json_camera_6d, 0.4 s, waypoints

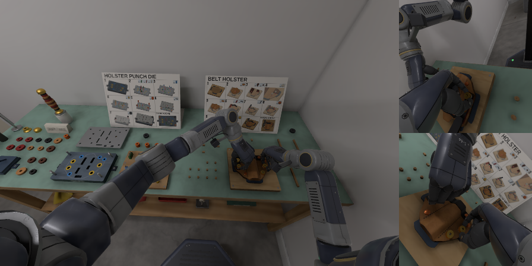R 296 141 666, -1 66 75, -28 -72 64, 6, tips 13 31 124, 16 61 124, 6 43 70, -10 40 62, -21 39 56. L 176 144 661, 0 67 74, -74 -50 45, 6, tips 16 -32 124, 15 -62 125, 6 -43 70, -10 -40 62, -21 -39 56. Base. Head 3 48. Camera 639, 0 -67 -74
{"right": {"position": [0.296, 0.141, 0.666], "rotation": [-0.959, 0.208, -0.194, -0.285, -0.718, 0.636], "gripper": 0.006, "thumb": [0.013, 0.031, 0.124], "index": [0.016, 0.061, 0.124], "middle": [0.006, 0.043, 0.070], "ring": [-0.010, 0.040, 0.062], "little": [-0.021, 0.039, 0.056]}, "left": {"position": [0.176, 0.144, 0.661], "rotation": [-0.675, 0.549, -0.494, -0.738, -0.502, 0.451], "gripper": 0.006, "thumb": [0.016, -0.032, 0.124], "index": [0.015, -0.062, 0.125], "middle": [0.006, -0.043, 0.070], "ring": [-0.010, -0.040, 0.062], "little": [-0.021, -0.039, 0.056]}, "base": [0.000, 0.000, 0.000], "head": [0.052, 0.838]}

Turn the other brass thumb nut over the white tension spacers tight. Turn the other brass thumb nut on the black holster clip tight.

{"right": {"position": [0.296, 0.143, 0.667], "rotation": [-0.627, 0.580, -0.520, -0.779, -0.467, 0.418], "gripper": 0.005, "thumb": [0.014, 0.032, 0.123], "index": [0.016, 0.061, 0.124], "middle": [0.006, 0.043, 0.070], "ring": [-0.010, 0.040, 0.063], "little": [-0.021, 0.039, 0.056]}, "left": {"position": [0.176, 0.144, 0.660], "rotation": [-0.133, 0.735, -0.664, -0.991, -0.101, 0.087], "gripper": 0.007, "thumb": [0.016, -0.031, 0.124], "index": [0.016, -0.063, 0.125], "middle": [0.006, -0.043, 0.070], "ring": [-0.010, -0.040, 0.062], "little": [-0.021, -0.039, 0.057]}, "base": [0.000, 0.000, 0.000], "head": [0.054, 0.838]}
